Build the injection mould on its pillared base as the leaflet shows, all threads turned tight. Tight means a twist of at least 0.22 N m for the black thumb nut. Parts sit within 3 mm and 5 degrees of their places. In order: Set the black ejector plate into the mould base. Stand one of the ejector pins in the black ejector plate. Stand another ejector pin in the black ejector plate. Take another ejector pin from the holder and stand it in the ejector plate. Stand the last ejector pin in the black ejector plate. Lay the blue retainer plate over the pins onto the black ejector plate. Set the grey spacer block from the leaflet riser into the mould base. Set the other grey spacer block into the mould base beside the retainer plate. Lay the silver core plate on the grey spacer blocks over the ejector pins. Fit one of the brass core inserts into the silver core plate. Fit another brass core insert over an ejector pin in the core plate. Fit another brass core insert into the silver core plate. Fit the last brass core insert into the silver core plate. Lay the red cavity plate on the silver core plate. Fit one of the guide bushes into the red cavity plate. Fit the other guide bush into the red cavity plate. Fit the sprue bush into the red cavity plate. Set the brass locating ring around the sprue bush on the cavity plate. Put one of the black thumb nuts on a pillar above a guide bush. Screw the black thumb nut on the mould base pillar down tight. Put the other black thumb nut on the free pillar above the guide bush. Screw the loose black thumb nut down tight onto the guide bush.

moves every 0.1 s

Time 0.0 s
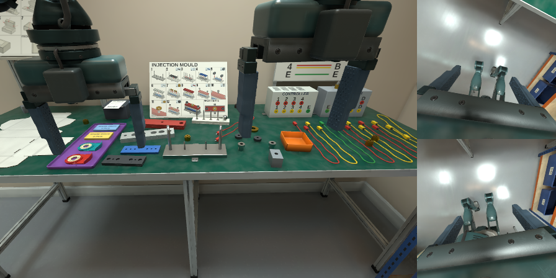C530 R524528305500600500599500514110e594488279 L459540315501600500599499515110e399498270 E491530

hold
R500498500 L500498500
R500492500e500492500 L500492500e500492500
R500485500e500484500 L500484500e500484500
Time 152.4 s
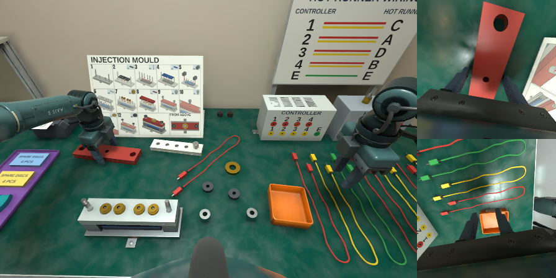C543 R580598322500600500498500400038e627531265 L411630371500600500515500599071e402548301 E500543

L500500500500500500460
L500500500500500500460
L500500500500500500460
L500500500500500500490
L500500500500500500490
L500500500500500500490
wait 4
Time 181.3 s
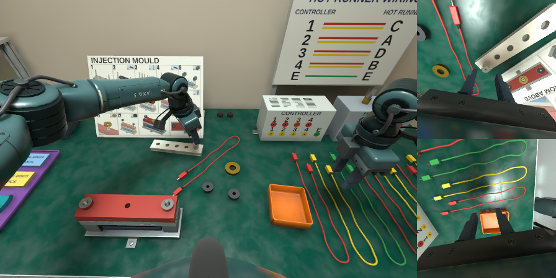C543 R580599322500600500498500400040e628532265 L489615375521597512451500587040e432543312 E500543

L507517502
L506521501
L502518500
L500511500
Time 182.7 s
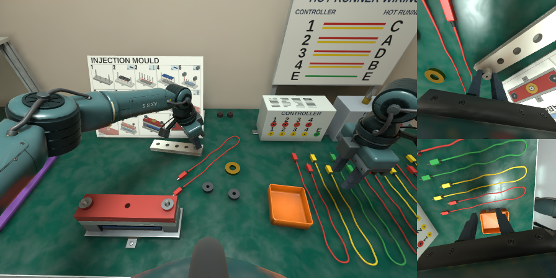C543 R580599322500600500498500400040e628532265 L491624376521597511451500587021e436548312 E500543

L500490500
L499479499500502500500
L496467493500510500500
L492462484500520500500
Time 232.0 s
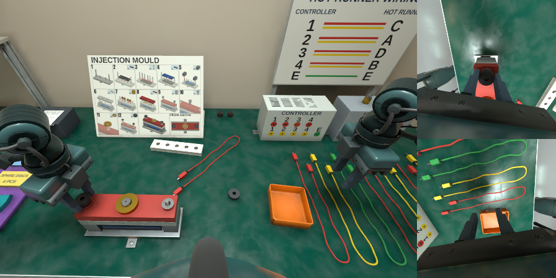C543 R580598322500600500498500400040e628532265 L428603310500600501534500594032e371531264 E500543

L503500499499556500500
L503500499499544500500
L503500498499531499500
L502500498499524500500e501497501
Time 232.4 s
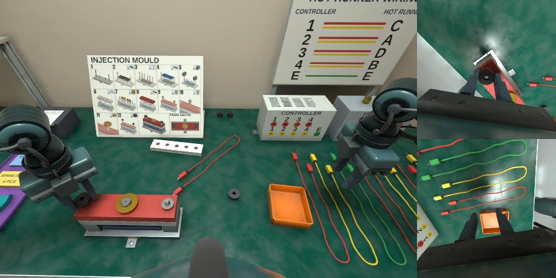C543 R580598322500600500498500400040e628532265 L428603309500600500579500561034e370531264 E500543

L501500499499522500500
L500500500500522500500
L500499501500521500500
L501500501500521500500
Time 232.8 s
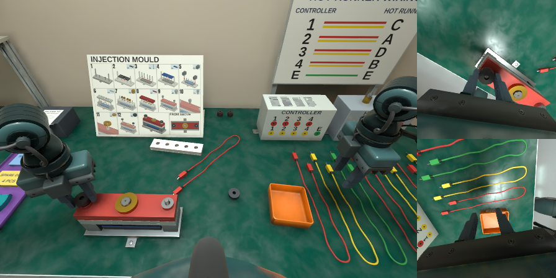C543 R580598322500600500498500400040e628532264 L428602309500600500594500534033e370530264 E500543

L501500501500520500500
L501500500500513500500
hold
hold
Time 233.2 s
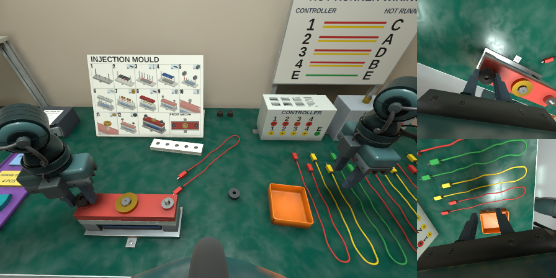C543 R580598322500600500498500400040e628532264 L428602309500600500598500520032e370530264 E500543

L501500501500501500514
hold
hold
hold
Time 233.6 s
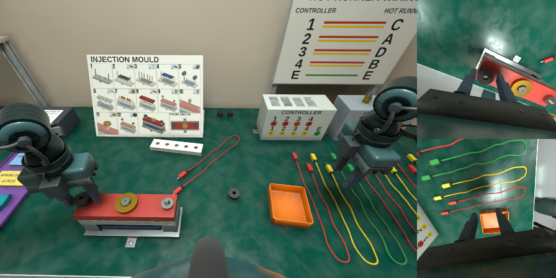C543 R580598322500600500498500400040e628532264 L429602309500600500598500519047e371530265 E500543

R498500500499499500512 L500498499
R488502502499493500500 L500491500
R475505503500485500500 L499484502
R462508505500475500500e485495529 L493481510
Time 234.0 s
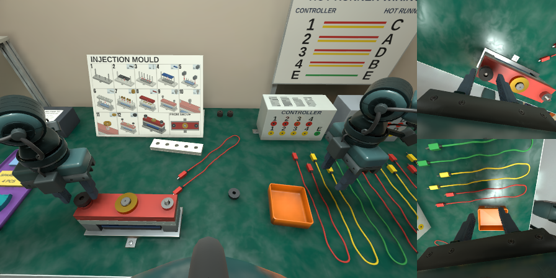C543 R575599323500600500509500400052e626532269 L428599310500600500598500519047e370530264 E500543

R454509506500468500500e478494536 L487482519
R451509506500464500500e474496538 L481489527
R452510505500463501500e473499535 L479498529
R453509506500463501500 L485506522
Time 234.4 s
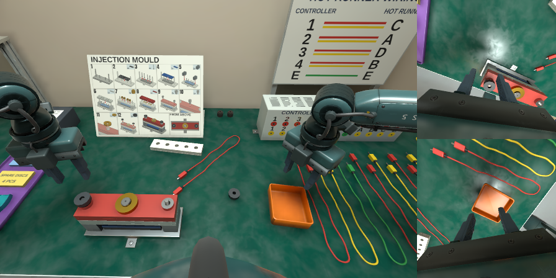C543 R553604325500600500561500420052e616530284 L421595321500600500598500519047e371528265 E500543

R454510506500464501500 L492512512
R452511506500464501500 L497509505
R450513506500465500500
R449517506500471500500
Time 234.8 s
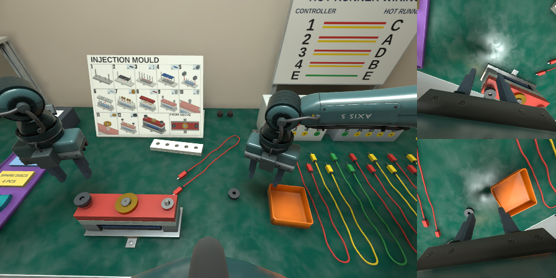C543 R532609328500600500592500460052e601532298 L420598323500600500598500519047e372529267 E500543

R451521506500480500500
R464522505500490501500
R479520503e479510510
R493512501e491504504
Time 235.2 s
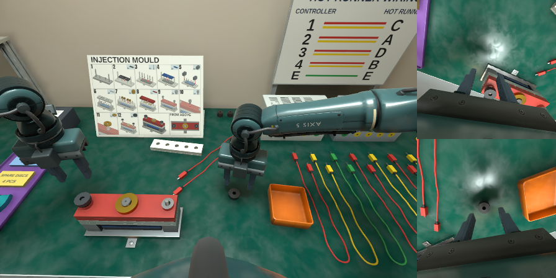C543 R519618329500600499596500473052e587538306 L420598323500600500598500519047e372529267 E500543

R498504500501500500500
hold
hold
hold
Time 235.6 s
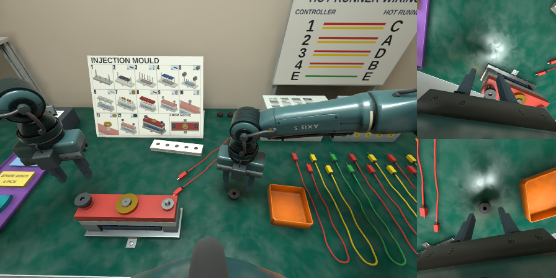C543 R519618329500600500596500473052e586538306 L420598323500600500598500519047e372529267 E500543

R499509500 L500500500
R498517500
R497523500
R497522500
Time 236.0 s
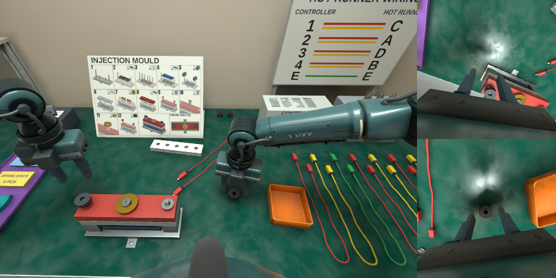C543 R518625329500600500596500473052e585542307 L420598323500600500598500519047e372529267 E500543

R498520499
R500516500
R500509500
hold
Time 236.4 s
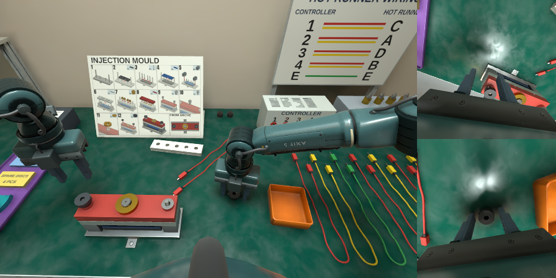C543 R517631329500600500596500473052e583546307 L420598323500600500598500519047e371529267 E500543

hold
R500499500500500500460
R500499500500500500460
R500500500500500500460
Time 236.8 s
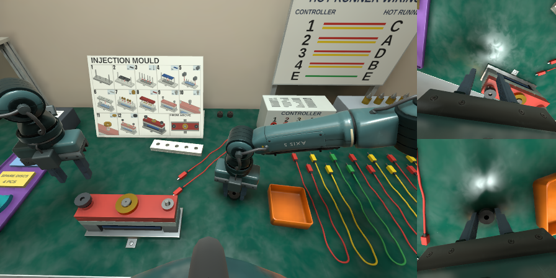C543 R517631329500600500596500473034e583545307 L420598323500600500598500519047e372529267 E500543

R500500500500500500463
hold
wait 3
R500487500500496500500
R498473499500491500500
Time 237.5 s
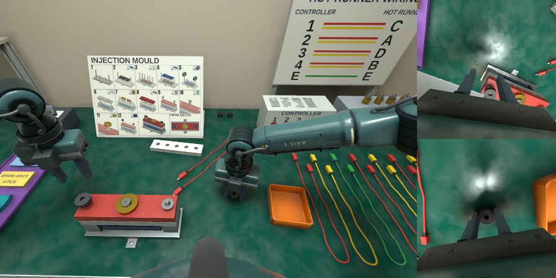C543 R517629329500600500597500475033e583545307 L420598323500600500598500519047e372529267 E500543

R490460496500480500500
R482455491499469500500
R473456487499463500500
R468462484500462500500
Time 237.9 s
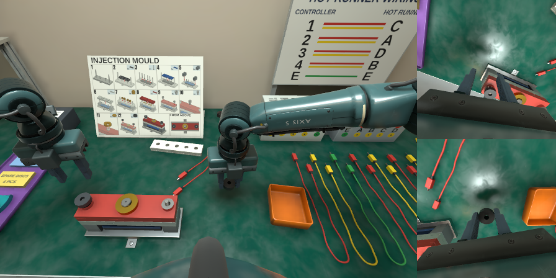C543 R511611326500600500599500514033e581536308 L420598323500600500598500519047e371529267 E500543

R465469482500462500500e473482506
R463473482499462500500
R461475481499462500500
R460477480500462500500
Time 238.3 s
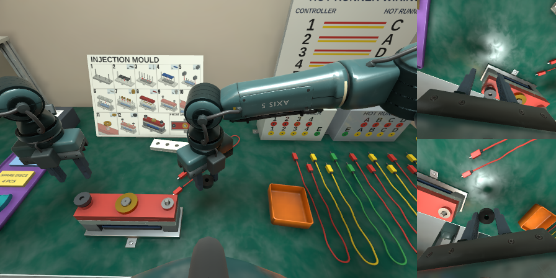C543 R497600319500600500581500559033e569529310 L420598323500600500598500519047e372529267 E500543

R458478479500462500500
R457478479500464500500
R464481482500471500500
R473486487500480501500
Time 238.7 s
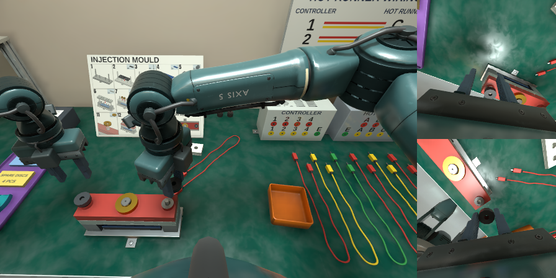C543 R479590310500600500536500593033e554526311 L420598323500600500598500519047e372529267 E500543

R486493493499490501500
hold
R500500500500500500500
hold
hold
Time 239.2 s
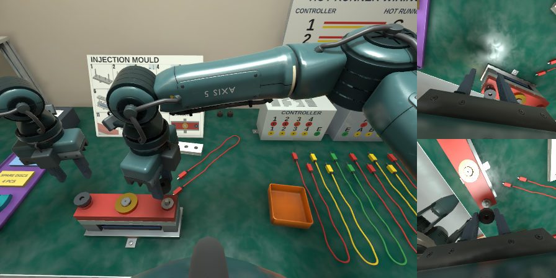C543 R475588308500600500528501596033e550526311 L420598323500600500598500519047e371529267 E500543

hold
hold
R501512500
R501524500
R501528500
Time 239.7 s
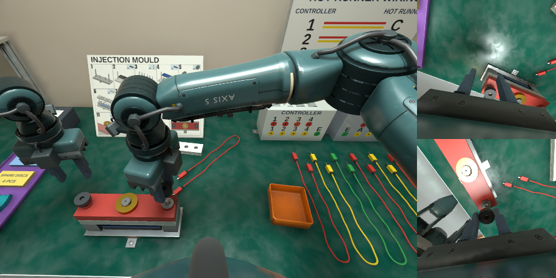C543 R475593308500600500528500596033e550528311 L420598323500600500598500519047e371529267 E500543

R500523500
R498516501
R497510501
R498506501
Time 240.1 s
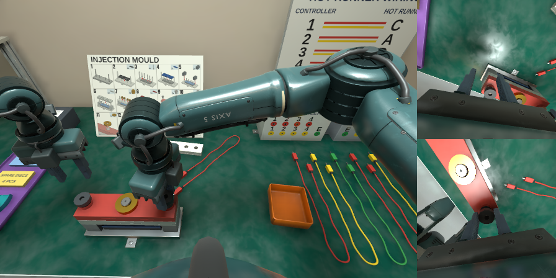C543 R475600308500600499528501596033e549532311 L420598323500600500598500519047e371529267 E500543

R500505500
hold
hold
R500501501501524500500e501496500
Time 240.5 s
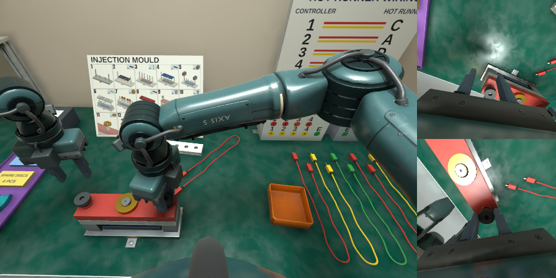C543 R474601308500600500528501596033e549533312 L420598323500600500598500519047e371529267 E500543

R500500501501548501500
R500500501501559501500
R500500500501559500500
R500500500500560500500e498494499
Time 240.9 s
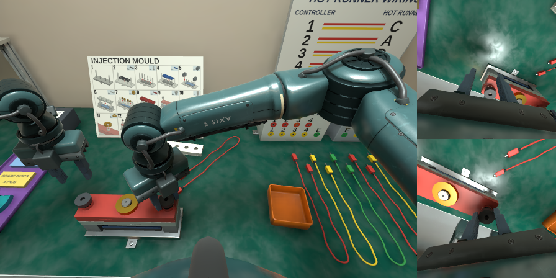C543 R475602308499600500586501551033e549532311 L420599323500600500598500519047e372529267 E500543

R500500500500560500500
R500500500500560500500
R500500500500559500500
R499500500501559500500
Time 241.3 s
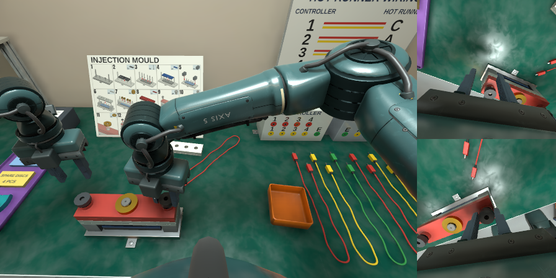C543 R475602308499600500598501478033e548530311 L420598323500600500598500519047e371529267 E500543

R499500501501560500500
R499500501500560500500e499493499
R499500501500560501500
R499500501501560501500
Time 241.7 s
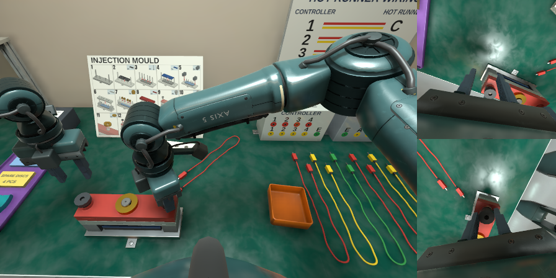C543 R475602308500600499547500412033e548527311 L420598323500600500598500519047e371529267 E500543

R499500501501560500500
R499500501501560500500e497491498
R499500502501560500500
R499500502501560500500
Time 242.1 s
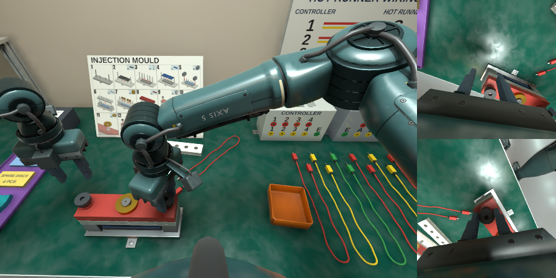C543 R475602308500600499454499411033e547524310 L420598323500600500598500519047e371529267 E500543

R499499502501560500500
R499499502501559500500
R499499502502559500500
R500499502502560500500e495487496
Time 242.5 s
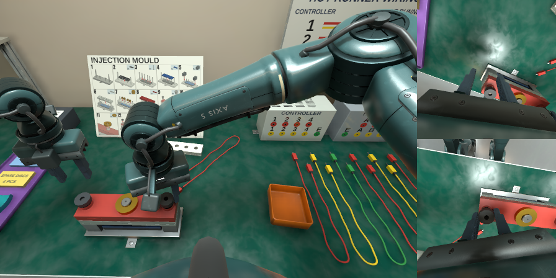C543 R475602308499600499403499476033e546522310 L420598323500600500598500519047e371529267 E500543

R500499502501560500500
R500499502500560500500
R500499502501560500500
R500499502501560500500
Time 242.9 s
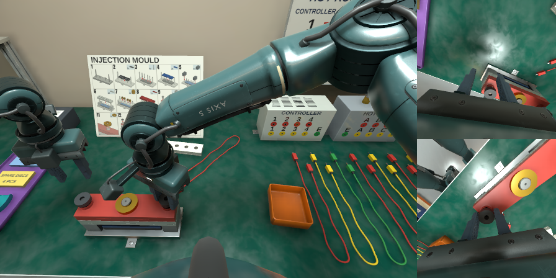C543 R475602308499600500419499558033e544517308 L420598323500600500598500519047e371529267 E500543

R500499502501556500500e493486494
R500499502500536500500
R500499502500514500500
hold
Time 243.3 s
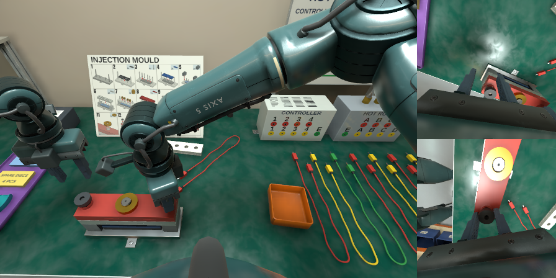C543 R475602308499600500460500592033e543513307 L420598323500600500598500519047e372529267 E500543

hold
R500499502501500500511
hold
hold
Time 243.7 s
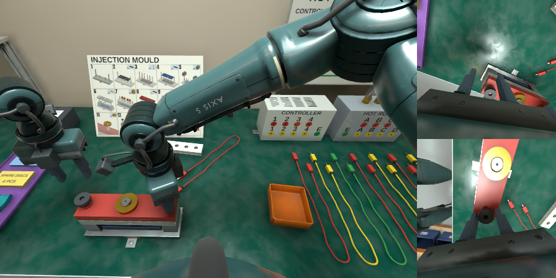C543 R474602308499600500461499592043e543513306 L420598323500600500598500519047e371529267 E500543

hold
R500500500500496500500
R500500500499476500500
R500500499499454499500
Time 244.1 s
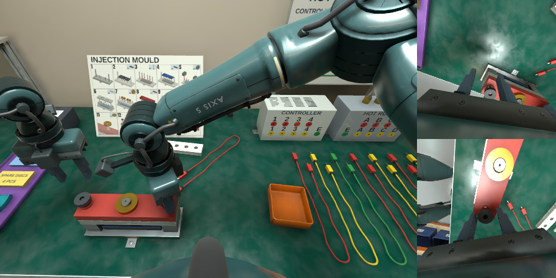C543 R474602308499600500449500586044e543514307 L420598323500600500598500519047e372529267 E500543

R500500500500442499500
R500501500500440500500
R500500500500440500500
R501500500500440500500
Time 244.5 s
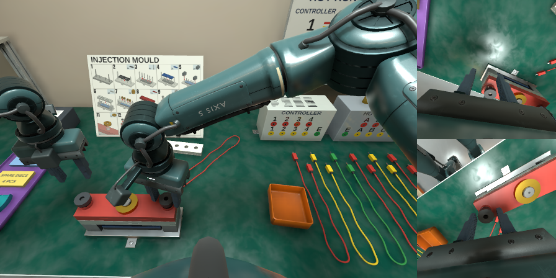C543 R475602308500600500402500518044e545519309 L420598323500600500598500519047e371529267 E500543

R500500500500440500500
R500501500500440500500
R500500500500440500500
R500500500500440499500e501504501
